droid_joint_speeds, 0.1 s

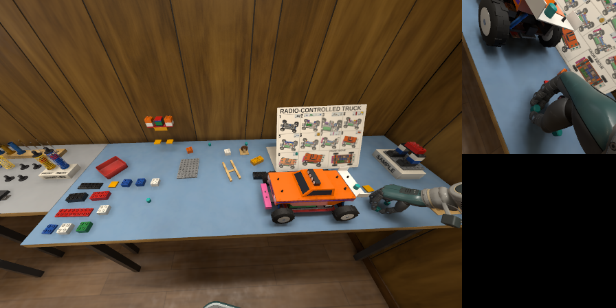R joints 61 68 -70 54 125 -65 -80, 546 -482 836, 2 3 -100, 63 78 4, 9, tips 15 33 124, 24 55 126, 6 58 125, -10 40 65, -21 39 59. Torso joints 668. Base. Camera 135 11 1396, 72 16 -67, 21 -98 0

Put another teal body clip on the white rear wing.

[0.01, 0.02, 0.00, 0.05, -0.01, 0.00, 0.04, 1.00, 0.000, 0.000, 0.000, 0.000, 0.000, 0.000, 0.000, 0.000, 0.000, 0.001, -0.001, -0.011, 0.000, 0.000, 0.000, 0.000, 0.000, 0.000, 0.00]
